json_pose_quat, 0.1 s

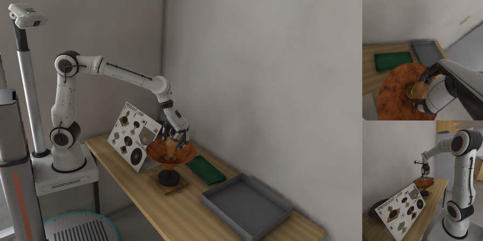R 520 -260 256, -17 17 -97, 63 -74 -24, 53, tips 22 28 177, 34 102 178, 8 102 178, -14 60 79, -31 59 72. Camera -58 -1252 905, 48 77 -42, 86 -50 8
{"arm": {"position": [0.520, -0.260, 0.256], "rotation": [0.111, -0.931, -0.344, 0.050], "gripper": 0.053, "thumb": [0.022, 0.028, 0.177], "index": [0.034, 0.102, 0.178], "middle": [0.008, 0.102, 0.178], "ring": [-0.014, 0.060, 0.079], "little": [-0.031, 0.059, 0.072]}}

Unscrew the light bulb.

{"arm": {"position": [0.519, -0.258, 0.255], "rotation": [0.106, -0.869, -0.481, 0.058], "gripper": 0.038, "thumb": [0.020, 0.046, 0.173], "index": [0.032, 0.091, 0.176], "middle": [0.008, 0.092, 0.175], "little": [-0.030, 0.059, 0.072]}}
